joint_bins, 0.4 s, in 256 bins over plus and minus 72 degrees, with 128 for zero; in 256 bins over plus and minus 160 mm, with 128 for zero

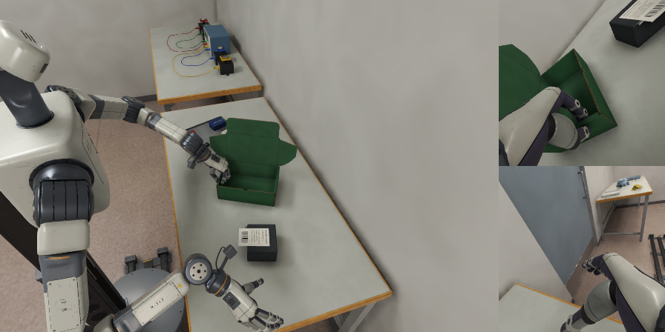R joints -24 34 13 125 -14 -71 127, 439 -495 995, 77 -7 -64, -9 -100 0, 96, tips 15 -12 123, 21 106 124, 4 106 125, -13 107 122, -28 104 102. L joints 46 39 -76 99 34 -49 36, 531 93 880, 1 0 -100, -84 54 0, 4, tips 15 -36 124, 23 -54 126, 9 -55 125, -10 -43 56, -22 -42 51. Torso joints 823. Base. Camera 248 -750 1807, 33 65 -69, 89 -45 0

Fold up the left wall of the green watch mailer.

128 128 128 128 128 128 128 255 128 128 128 128 128 128 128 128 128 128 128 128 128 128 128 143 138 113 119 178 148 69 0 128 128 128 128 129 127 128 129 128 128 128 128 128 128 128 127 128 128 128
